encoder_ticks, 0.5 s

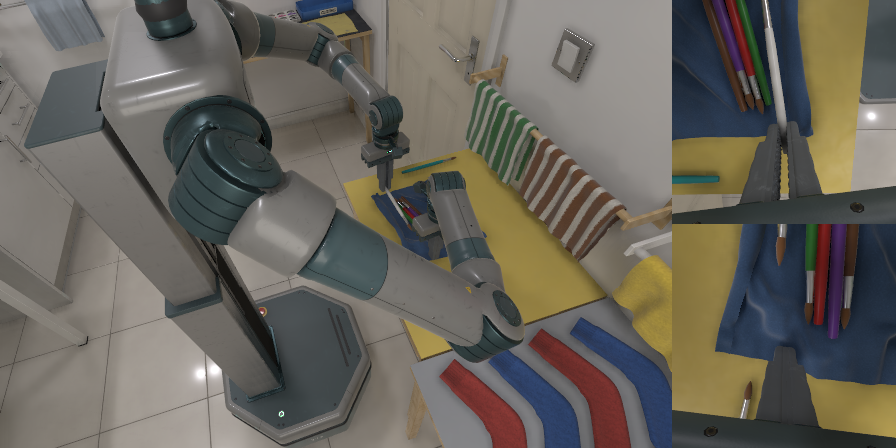R joints 48 26 -82 102 50 -86 -20, 486 -84 773, 1 0 -100, 100 8 1, 0. L joints 55 40 -89 118 56 -84 -3, 443 166 825, 0 0 -100, -99 -12 0, 8. Torso joints 825. Base. Camera 132 -585 1641, 12 63 -77, 95 -30 -9
2591,2346,1112,3210,2620,1066,1823,0,2673,2500,1030,3393,2683,1094,2016,8,825,0,0,2048

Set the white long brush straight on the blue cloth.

2601,2396,1131,3277,2643,1043,1842,1,2658,2505,1054,3374,2682,1152,2010,6,825,0,0,2048
